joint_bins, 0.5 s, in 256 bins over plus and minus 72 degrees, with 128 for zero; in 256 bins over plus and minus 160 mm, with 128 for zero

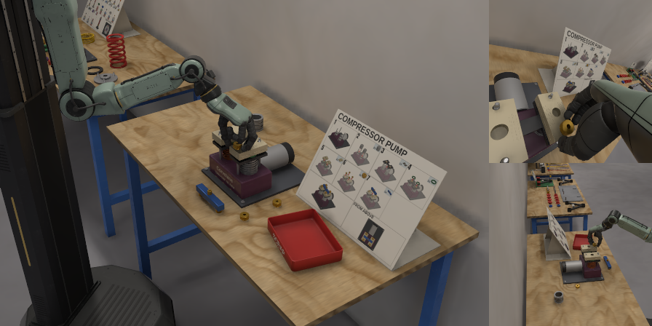R joints -23 -4 115 -14 -77 23, 515 147 189, -1 0 -100, 100 -3 -1, 34, tips 19 30 149, 30 82 150, 8 82 150, -13 48 79. Torso joints 829. Base. Camera 1029 -1315 1103, -27 80 -54, 95 31 -1

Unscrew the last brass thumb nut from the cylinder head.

112 141 114 94 94 199 75 128 128 128 128 127 128 128 128 128 128 128 129 128 128 128 128
